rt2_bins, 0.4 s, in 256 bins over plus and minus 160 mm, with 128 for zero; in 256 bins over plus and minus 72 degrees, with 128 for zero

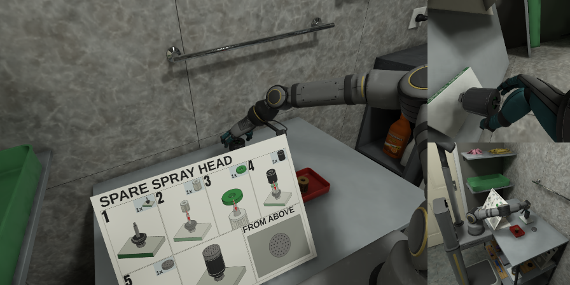R 624 34 115, 51 -9 -86, 16 99 -1, 65, tips 13 1 105, 18 79 106, 3 78 105. Base. Camera 4 336 575, 79 -28 -55, -40 -91 -10

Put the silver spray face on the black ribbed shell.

0 124 97 148 131 139 122 39 128 128 128 128 128 128 128 128 128 128 128 128
